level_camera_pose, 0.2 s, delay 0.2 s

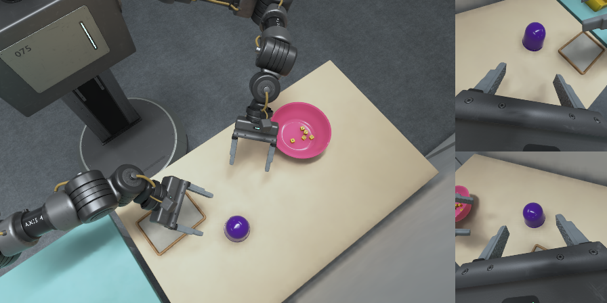R -58 816 127, 78 60 -19, -24 0 -97, 86. L 65 849 269, -15 63 -76, -98 0 19, 86. Base. Camera 957, 0 94 34, 100 -1 0
R485704282578560481476500403086 L516712317485563424402500519086 B500500500

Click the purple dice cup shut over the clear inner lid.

done
